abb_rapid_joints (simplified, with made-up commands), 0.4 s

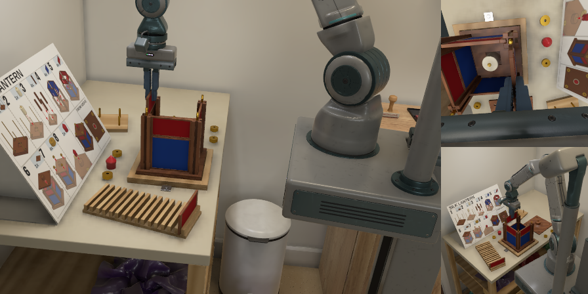R joints 25 28 27 111 -17 45 -86, 526 -22 195, 0 1 -100, 99 14 0, 4. Torso joints 549. Base. Camera 171 1045 619, 14 -89 -44, -98 -20 8
MoveAbsJ [24.6,27.9,27.1,110.8,-16.8,45.3,-86.4], v10, fine, tool0;
g_MoveTo 3.9;
Set_torso [549.4];
Set_base [0.0,0.0,0.0];

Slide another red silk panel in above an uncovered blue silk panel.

MoveAbsJ [23.9,29.6,26.2,111.5,-18.0,43.1,-85.5], v30, fine, tool0;
g_MoveTo 0.0;
